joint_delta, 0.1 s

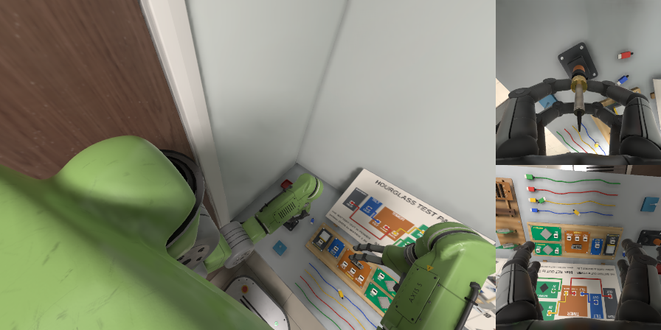R joints -1 -41 95 63 110 160 21, 416 -190 235, 0 0 -100, 0 100 0, 126, tips 18 -74 147, 18 74 147, -18 74 147, -18 -74 147. L joints -13 -15 54 64 134 128 -66, 465 109 85, 0 1 -100, 83 -56 0, 14, tips 18 15 130, 18 -15 131, -18 -7 127, -18 6 127. Torso joints 804. Base. Camera 89 51 834, 48 43 -77, 66 -75 0

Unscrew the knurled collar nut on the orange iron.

R500501500499500500500500i500500500m500500500r500500500 L499542445523494513792486t500492496i500513493m500505497r500495497 B500500500
